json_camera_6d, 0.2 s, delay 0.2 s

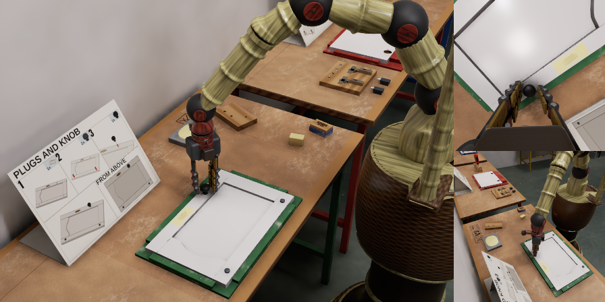R -66 103 1762, 1 80 60, -91 26 -32, 38. Base. Camera 1189, -1 -80 -60
{"arm": {"position": [-0.066, 0.103, 1.762], "rotation": [0.416, 0.544, -0.729, -0.909, 0.262, -0.323], "gripper": 0.038}, "base": [0.000, 0.000, 0.000]}

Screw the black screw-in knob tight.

{"arm": {"position": [-0.066, 0.103, 1.762], "rotation": [0.939, 0.196, -0.282, -0.343, 0.560, -0.755], "gripper": 0.018}, "base": [0.000, 0.000, 0.000]}
